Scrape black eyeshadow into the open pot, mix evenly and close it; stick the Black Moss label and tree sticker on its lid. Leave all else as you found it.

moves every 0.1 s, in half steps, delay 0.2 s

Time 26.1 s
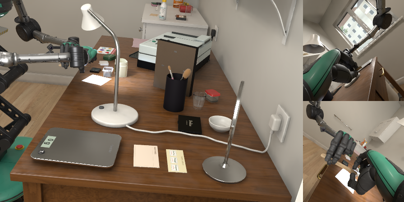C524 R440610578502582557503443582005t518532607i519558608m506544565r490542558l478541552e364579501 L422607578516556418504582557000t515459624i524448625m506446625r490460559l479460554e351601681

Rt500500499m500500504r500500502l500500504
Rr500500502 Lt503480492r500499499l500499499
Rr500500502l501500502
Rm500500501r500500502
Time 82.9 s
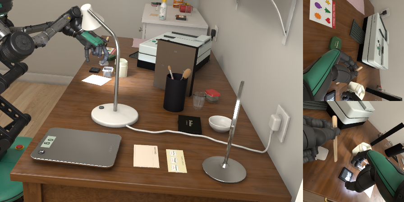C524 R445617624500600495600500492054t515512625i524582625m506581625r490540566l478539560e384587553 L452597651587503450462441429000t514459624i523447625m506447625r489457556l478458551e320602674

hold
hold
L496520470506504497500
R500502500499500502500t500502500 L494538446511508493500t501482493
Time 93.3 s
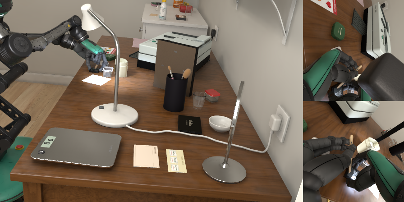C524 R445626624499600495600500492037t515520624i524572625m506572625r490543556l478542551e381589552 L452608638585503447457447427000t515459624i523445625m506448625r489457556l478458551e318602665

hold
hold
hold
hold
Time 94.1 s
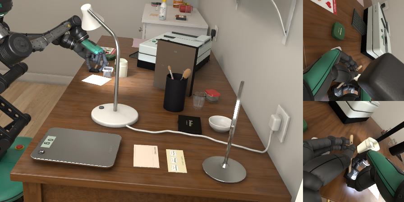C524 R445626624499600495600500492037t515520624i524572625m506572625r490543556l478542551e381589552 L452608638585503447457447427000t515459624i523445625m506448625r489457556l478458551e318602665

hold
hold
hold
hold
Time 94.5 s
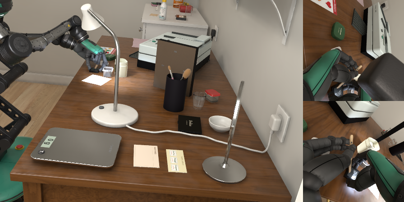C524 R445626624499600495600500492037t515520624i524572625m506572625r490543556l478542551e381589552 L452608638585503447457447427000t515459624i523445625m506448625r489457556l478458551e318602665

hold
hold
Rt501520495
hold
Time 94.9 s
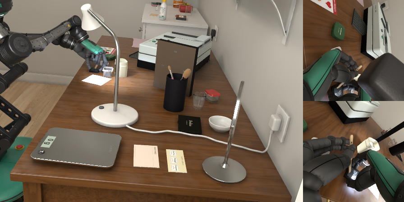C524 R445626624499600495600500492037t515520624i524572625m506572625r490543556l478542551e381589552 L452608638585503447457447427000t515459624i523445625m506448625r489457556l478458551e318602665

hold
hold
hold
hold
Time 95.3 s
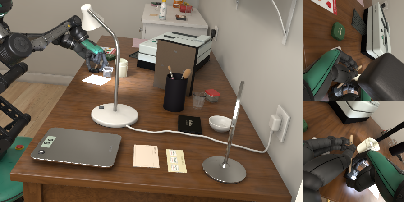C524 R445626624499600495600500492037t515520624i524572625m506572625r490543556l478542551e381589552 L452608638585503447457447427000t515459624i523445625m506448625r489457556l478458551e318602665

hold
hold
hold
hold
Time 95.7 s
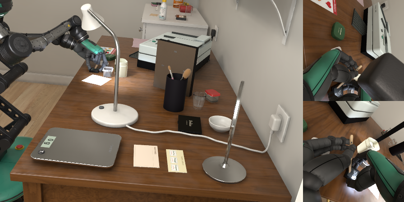C524 R445626624499600495600500492037t515520624i524572625m506572625r490543556l478542551e381589552 L452608638585503447457447427000t515459624i523445625m506448625r489457556l478458551e318602665

hold
hold
hold
hold
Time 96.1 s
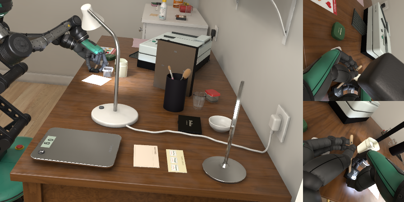C524 R445626624499600495600500492037t515520624i524572625m506572625r490543556l478542551e381589552 L452608638585503447457447427000t515459624i523445625m506448625r489457556l478458551e318602665

hold
hold
L497500494
L495502485
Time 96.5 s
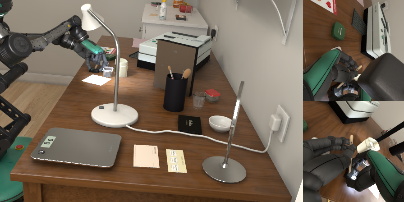C524 R445626624499600495600500492037t515520624i524572625m506572625r490543556l478542551e381589552 L452608638585503447457447427000t515459624i523445625m506448625r489457556l478458551e318602665

L494502483
L496502486
L502500497
L505502507
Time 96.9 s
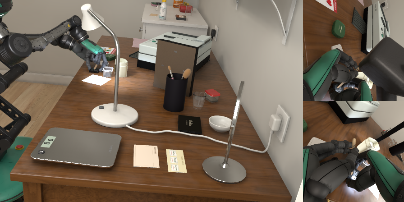C524 R445626624500600495600500493037t514520624i524572625m506572625r490543556l478542551e381589552 L451609636585503447457447427000t515458624i523445625m506448625r489457556l478458551e317602662

L506502513
L507500511
L501498503t498482493
L494500494
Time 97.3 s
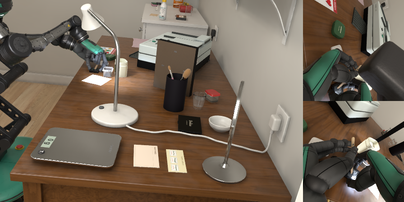C524 R445626624500600495600500493037t514520624i524572625m506572625r490543556l478542551e381589552 L452609637585503447457447427000t515458624i523445625m506448625r489457556l478458551e318602663

L490500490
L490500490
L497500498
L505502507
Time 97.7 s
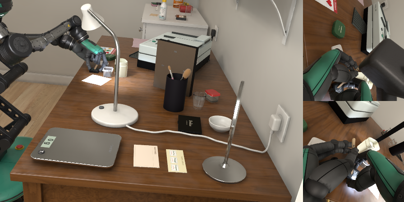C524 R445626624500600495600500493037t514520624i524572625m506572625r490543556l478542551e381589552 L451609636585503447457447427000t515458624i523445625m506447625r489457556l478458551e317602662

L508502514
L507500511
L502500501e504502505
L499500490e502502497
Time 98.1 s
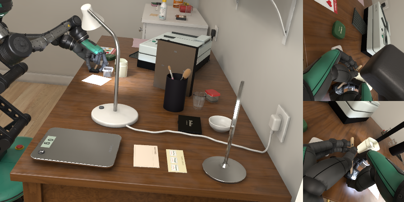C524 R445626624500600495600500492037t514520624i524572625m506572625r490543556l478542551e381589552 L451609638585503447457447427000t515458624i523445625m506448625r489457556l478458551e317602663

L497500485e500500488
L499500486e499498486
L500500496e502500497
L506500506
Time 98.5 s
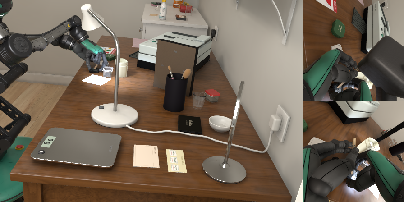C524 R445626624500600495600500493037t514520624i524572625m506572625r490543556l478542551e382589552 L451609636585503447457447427000t515458624i523445625m506448625r489457556l478458551e318603662

L509500512
L507500511
Rt503520496 L501500503
L494500494
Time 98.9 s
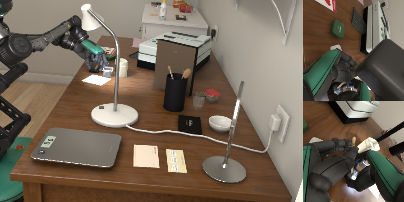C524 R445626624500600495600500493037t514520624i524572625m506572625r490543556l478542551e382589552 L453609637585503447457447427000t515458624i523445625m506448625r489457556l478458551e318603663

L490500490
L490500490
L498500496
L505500507
